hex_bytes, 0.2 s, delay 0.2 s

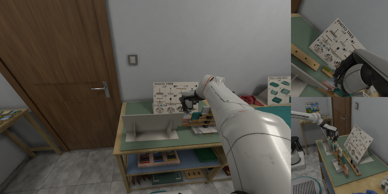R 280 426 506, 16 99 6, -5 -5 100, 0, tips 21 56 176, 34 73 178, 9 75 178, -14 61 79, -31 59 72. Base. Camera 635, 0 53 85, 100 0 0

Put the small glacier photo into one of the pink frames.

7DD7FF8397F7886807FFF800800800800800800800800800800800800800800800800800800
